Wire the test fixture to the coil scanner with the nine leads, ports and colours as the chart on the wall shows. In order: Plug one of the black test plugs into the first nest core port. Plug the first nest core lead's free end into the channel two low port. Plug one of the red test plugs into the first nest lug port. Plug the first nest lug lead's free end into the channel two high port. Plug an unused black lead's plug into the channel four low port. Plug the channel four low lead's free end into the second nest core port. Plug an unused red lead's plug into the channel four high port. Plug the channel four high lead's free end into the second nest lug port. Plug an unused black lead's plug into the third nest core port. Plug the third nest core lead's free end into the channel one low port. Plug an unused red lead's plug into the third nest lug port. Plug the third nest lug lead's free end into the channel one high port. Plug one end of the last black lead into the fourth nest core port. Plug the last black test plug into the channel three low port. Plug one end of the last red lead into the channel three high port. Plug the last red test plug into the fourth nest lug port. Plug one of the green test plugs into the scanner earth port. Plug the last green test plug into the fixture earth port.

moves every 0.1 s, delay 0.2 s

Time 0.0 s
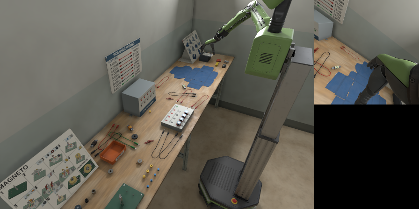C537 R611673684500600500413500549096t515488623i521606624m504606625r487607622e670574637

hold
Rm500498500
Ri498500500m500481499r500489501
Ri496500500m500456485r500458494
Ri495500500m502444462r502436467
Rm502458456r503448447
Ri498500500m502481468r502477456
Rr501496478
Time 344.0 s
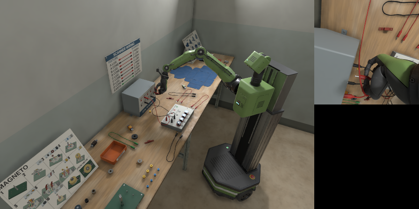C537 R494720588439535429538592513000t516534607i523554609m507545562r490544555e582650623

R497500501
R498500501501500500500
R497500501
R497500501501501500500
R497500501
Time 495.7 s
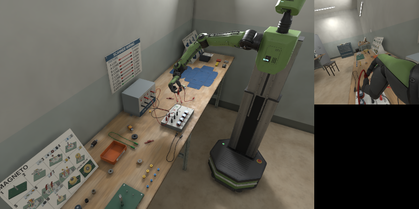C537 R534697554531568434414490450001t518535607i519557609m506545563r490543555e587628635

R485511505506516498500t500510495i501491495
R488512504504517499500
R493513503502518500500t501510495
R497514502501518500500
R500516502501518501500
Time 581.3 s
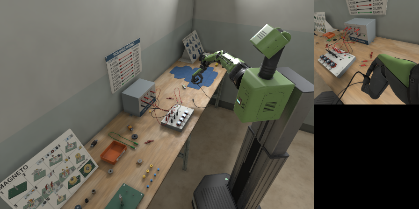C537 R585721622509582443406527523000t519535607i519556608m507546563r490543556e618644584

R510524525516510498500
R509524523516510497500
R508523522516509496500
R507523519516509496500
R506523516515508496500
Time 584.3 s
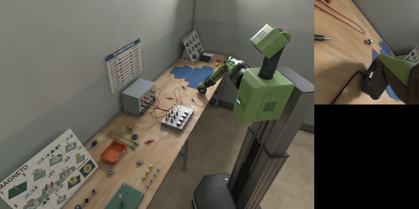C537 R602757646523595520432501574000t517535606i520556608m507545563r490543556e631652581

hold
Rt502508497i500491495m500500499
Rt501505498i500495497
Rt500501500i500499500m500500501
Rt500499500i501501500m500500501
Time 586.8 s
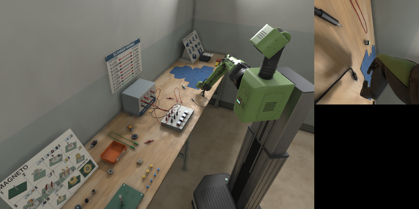C537 R603746646551565556427498568013t517527606i517566608m507543574r490540566e627650582

R500502500499500501500
R500507500496499502500
R500511500494498503500
R501514501494499503500
R500515501495500503500
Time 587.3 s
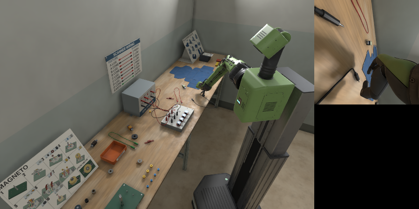C537 R603749646549569553426501567013t517527606i517566608m507543574r490540566e629651581

R500513500496500502500
R499508499
hold
hold
hold
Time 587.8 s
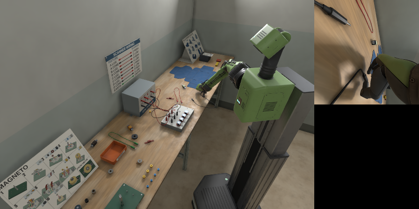C537 R603755646547573549426503567013t517527606i517566608m507543574r490540566e631657579

R500500500
hold
R500502500
R500504500499500501500
R500505500
R500505500499500501500
R500504500
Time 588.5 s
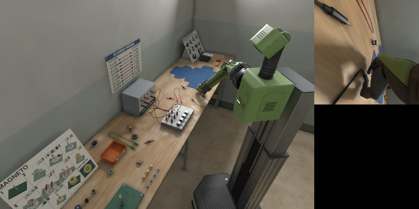C537 R603756646547574548426503567013t517527606i517566608m507543574r490540566e631659578

R500500500500500500500
R500500499
R500500500
hold
hold
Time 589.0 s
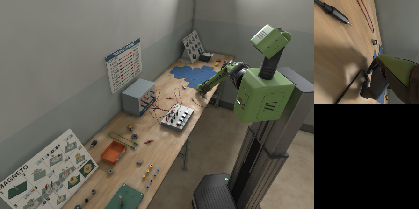C537 R603756647546574548426503567013t517527606i517566607m507543574r490540566e631659578

Ri500501500
Rt501503500i501496500
Rt501504500i501495500
Rt500504500
Rt500503500i500495500
Ri500495500
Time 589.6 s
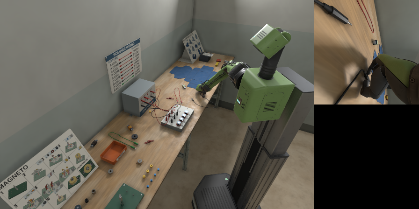C537 R603756646546574548426503567007t518531606i518563608m507543574r490540566e631659578

Rt500502500i500495500
Rt500502500i501495500
Rt500503500i501495500
Rt500499500i500499500
Rt501506496i501494496m500500499r500501499
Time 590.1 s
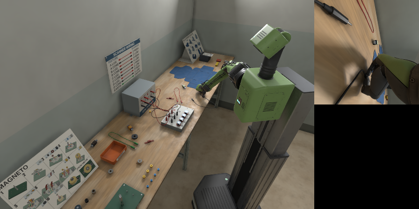C537 R603756646546574548426503567002t517534607i519557608m507543574r490540566e631659578

Rt502513492i503488492m500500497r500500497
Rt503518489i504484489
Rt502518490m500500497r500500497
R499499500t502519489i504482489m500500497r500500497
R496491504500499502500m500500497
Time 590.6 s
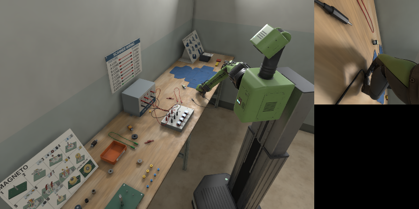C537 R603756646546574548426503567001t518534606i519557607m507544571r490540562e631659578

R492482508499497504500t502517490i504484490m500500497r500501497
R485481511495494506500t501513493i502488492m500500497r500501497
R480484513490493507500t501509495i502492495m500500497
R479487514488493508500m500500497r500501497
R481489512487493507500t501508496m500500497
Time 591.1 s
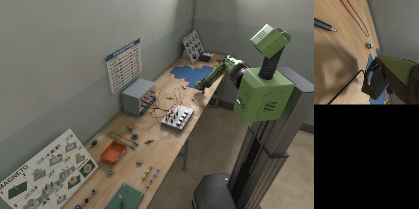C537 R596749651536582545421501561000t518535606i523556608m507544566r490541558e625649583

R482489508487494507500m500501498
R484487504486494507500r500501499
R485486500485494506500
R486485496485494506500
R488485492484494506500
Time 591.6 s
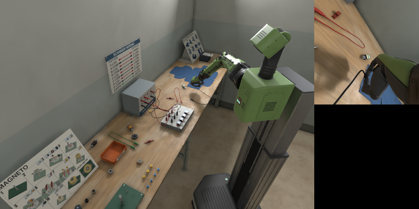C537 R586743654521595525414506551001t517534606i520556608m507545563r490543555e620645584

R490483488483494505500
R491482484482494505500t502510494i501490493
R492482481482494504500t502509495i501490494
R494482478482495503500t502511494i502489493
R495481476481495502500t502513493i503487492
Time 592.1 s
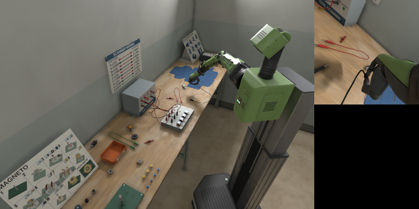C537 R580734646511599495408512538001t518534606i518556608m507545563r490543555e616643584

R496479474481495502500t502515491i503486490
R496479473481494502500t502517491i501484489
R496479472482494501500t502519489i504483488
R495478471482494500500t502519488
R494476470481493499500
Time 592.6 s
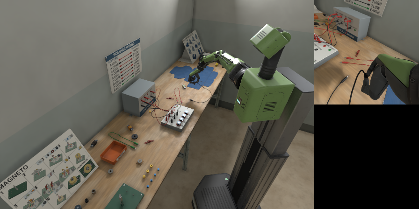C537 R578723631510592463405520522001t518534607i519556608m507545563r490543555e613642585

R492474469481493499500
R490472470482493499500
R487470470482492498500
R483467470483491498500
R479464470483490498500
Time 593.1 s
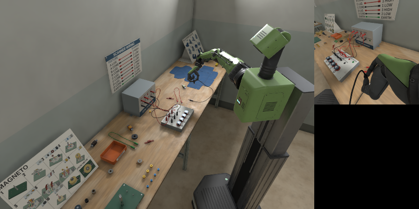C537 R573708614520575436404526501001t518534607i519556608m507545563r490543555e608638585

R476462471485489498500
R473462471487489498500
R469465470489488500500
R467470467491487502500
R466480462493486504500
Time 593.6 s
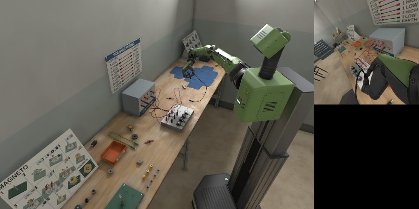C537 R560688598537556425407526474001t518534607i519556608m507545563r490543555e596631583

R468492458495485507500
R475510457498486510500
R483527458500489513500
R492538463502493514500
R499544469503497514500
